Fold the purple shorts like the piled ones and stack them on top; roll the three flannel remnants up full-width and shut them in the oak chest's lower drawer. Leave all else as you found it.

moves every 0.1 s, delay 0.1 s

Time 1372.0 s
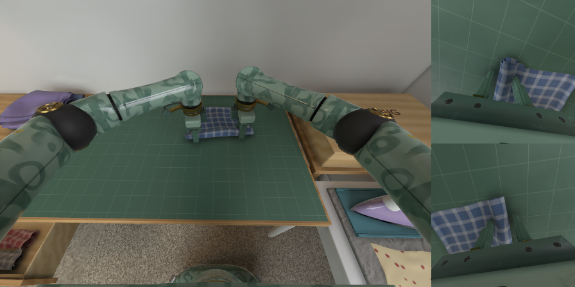C551 R526620356500600500510500401040e575558303 L483619353500600500490500600040e430555304 E500552

hold
hold
R501501500500500500493 L500503500499500500493
hold
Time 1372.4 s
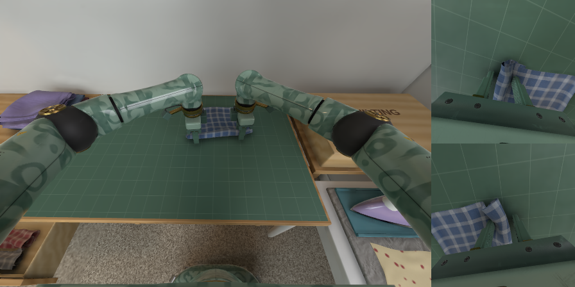C551 R526621357500600500510500400040e574559303 L483620353500600501490499600038e431557304 E500552

hold
R501501499500500500493 L500503498500500500490
L500503498500500500490
R501501498499500500497
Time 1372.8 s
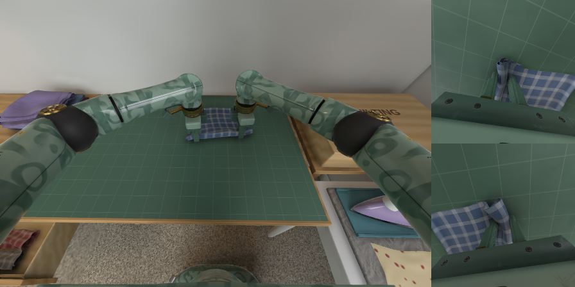C551 R526621357500600501510501400027e575559302 L483620353500600501490499600024e431557304 E500552

R501501499499500500490
hold
R500502499500500499509 L500503498
L500503498498500500493
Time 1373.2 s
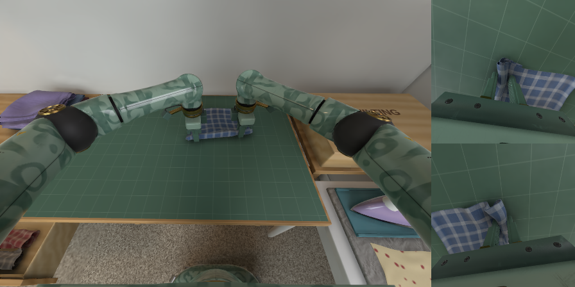C551 R526621357500600500510500400017e575559302 L483620353500600501490499599024e430557304 E500552

R500501499500500500493
hold
R500501499499500500500
R500501499499500500493 L500503498499500500494
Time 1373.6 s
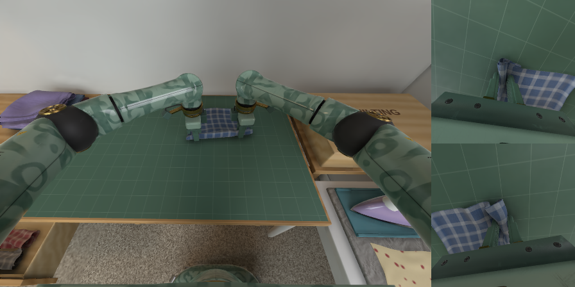C551 R526621357500600501510501400019e575559302 L483620353500600501490499600018e431557304 E500552

hold
hold
R501502499500500500493 L500504499500500500493
R501502499500500499493 L500504499500500500493
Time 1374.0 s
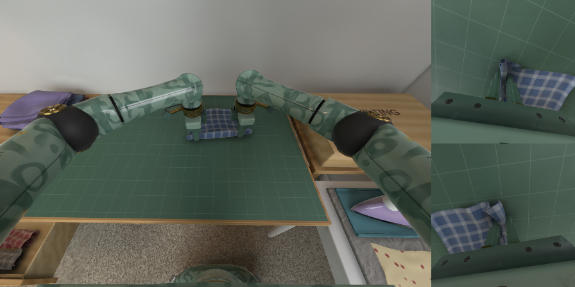C551 R526621357500600500510500400011e574559303 L484620353500600500490500600006e431557304 E500552

R501502500500500499495
R501502500499500500495 L499503499
R501502500499500500495
L499504499499500500490
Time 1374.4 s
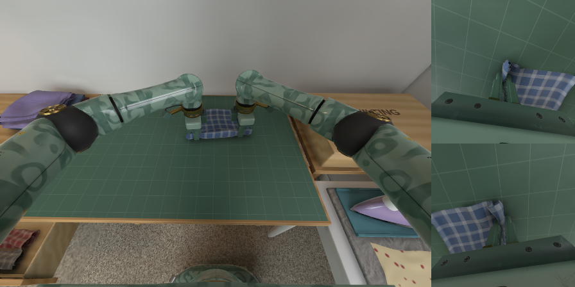C551 R526621357499600500510500401010e575559303 L484620353500600501490499600006e431557304 E500552

hold
hold
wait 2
R502496498 L500497498
R502489496 L500491496
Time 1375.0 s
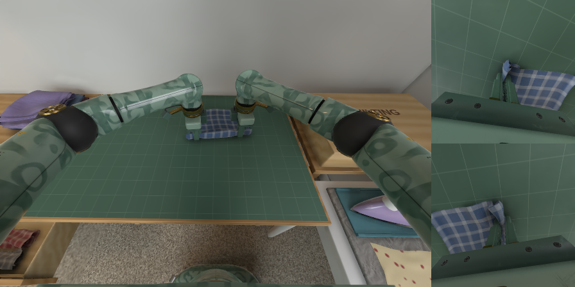C551 R526621357500600500510500401010e574559303 L484620353500600501490499599005e431557304 E500552

R502485495e508489501 L500485495
R501484494 L500483494
R501482495 L500482494
R501484495 L500485495
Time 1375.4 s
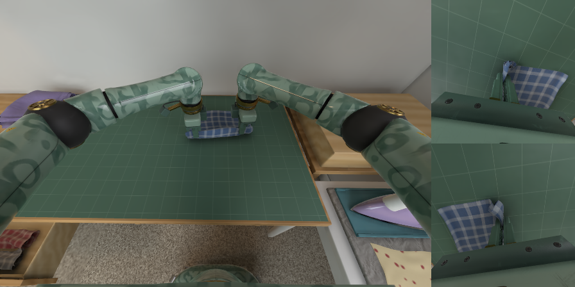C551 R526615354500600500510500400005e577556303 L484614351500600500490500600004e428554304 E500552

R500490497500500500490 L500490497
hold
hold
hold
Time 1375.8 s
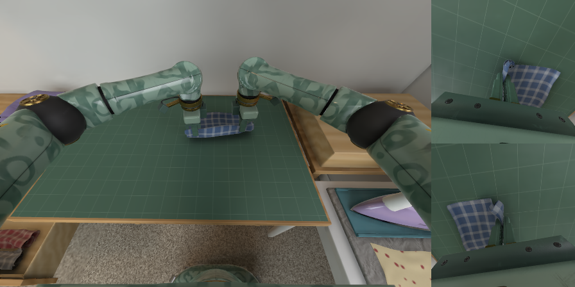C551 R526611354500600500510500400004e579554303 L484611350500600500490500600004e427551305 E500552

R501499499
hold
hold
hold
R500493492500502500500 L499493494500502500500
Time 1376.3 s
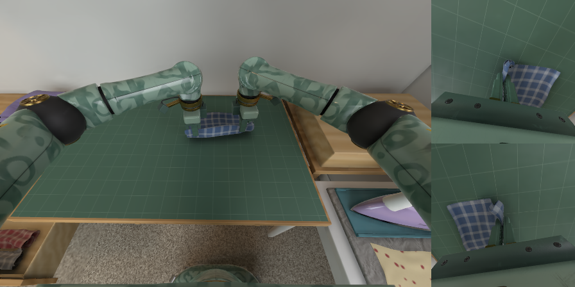C551 R526611354500600500510500400004e579554303 L484611350500600500490500600004e427552305 E500552

R500486485500503500500 L499485489500503500500
R499481482500503500500 L499481486500503500500
R499481482500504500500 L498482486499504500500
R499482482499504499500 L498482487499504500500
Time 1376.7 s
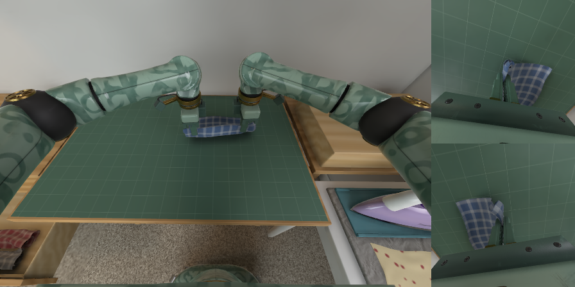C551 R526605348500600501506501400004e583551303 L483605346500600501494499600004e424549305 E500552

R500482482499504499500 L499482487499503500500
R499481482499503500500 L499482487500503501500
R500482481500503500500 L499482486500504500500
R500481482 L499481485
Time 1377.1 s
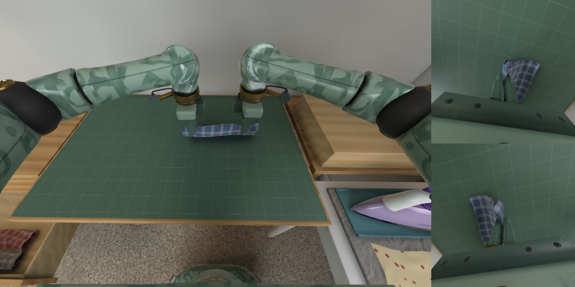C551 R526598341500600500501500400004e587546302 L483598341500600501499499600004e421544304 E500552

R500480483501501500500 L499481484500501500500
R500480483 L499480483
R500481483 L500481483501500501500
R500480483501500500500 L500481483
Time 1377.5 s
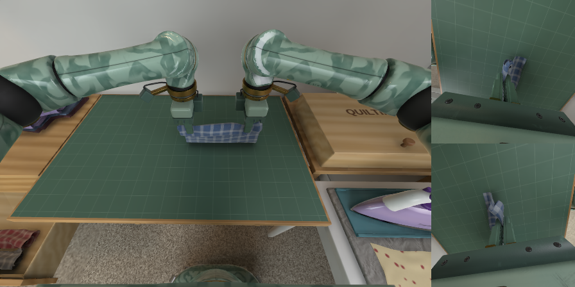C551 R526590334500600502499502400004e591540301 L483590334500600501501499600004e417539303 E500552

R500480483 L500480483501500500500
R500480483501500500500 L500480483
R500481483 L500481483501500500500
R500482482501500499500 L499481483
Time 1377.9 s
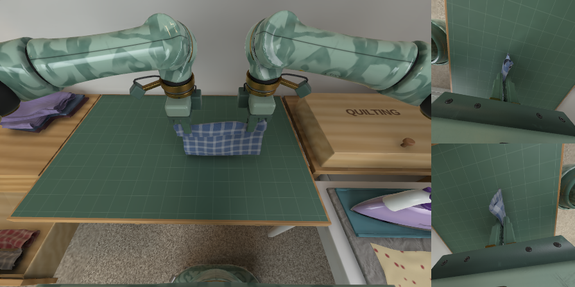C551 R526582327500600503499503400004e594534300 L483582327500600504501496600004e415532302 E500552

R500482482502500499500 L499481483501500500500
R499481483502500500500 L500482482502500500500
R500483484502500500500 L500484483
R500489490 L500489489501500500500
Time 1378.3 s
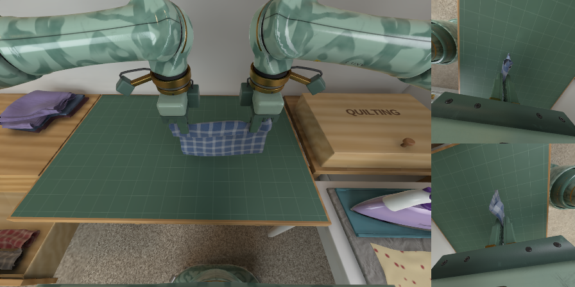C551 R526574320500600506499506400004e596527298 L483574320500600507500493600004e413526301 E500552

R500496496
hold
hold
hold
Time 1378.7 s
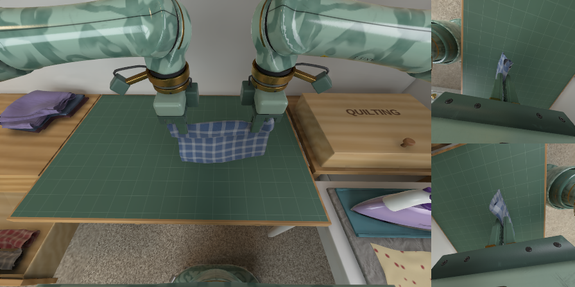C551 R526573318500600507499507400004e596524298 L483572319500600507500493600004e412523300 E500552

hold
hold
hold
hold
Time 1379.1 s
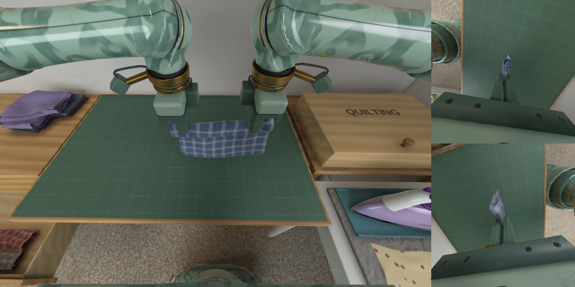C551 R526573318500600507499507400004e596524298 L483572319500600507500493600004e412523300 E500552

hold
hold
hold
hold
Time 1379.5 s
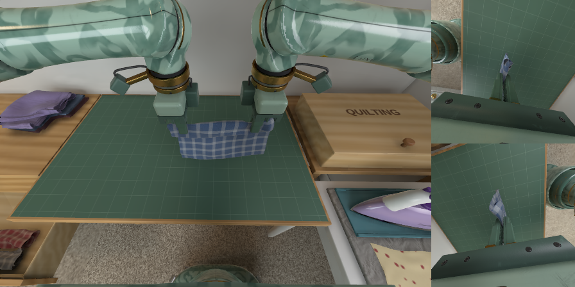C551 R526573318500600507499507400004e596524298 L483572319500600507500493600004e412523300 E500552

L500499499500501501500
hold
hold
L500500500
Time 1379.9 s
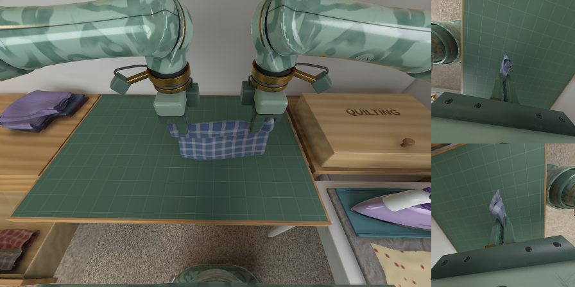C551 R526573318500600507499507400004e596524298 L483572319500600507501493600004e412523300 E500552

hold
hold
hold
hold
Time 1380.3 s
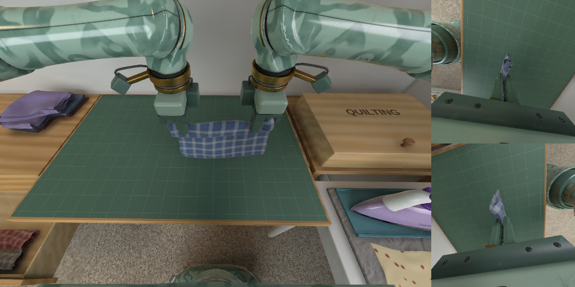C551 R526573318500600507499507400004e596524298 L483572319500600507501493600004e412523300 E500552

hold
hold
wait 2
R500506504 L500506504
R500513509 L500513509
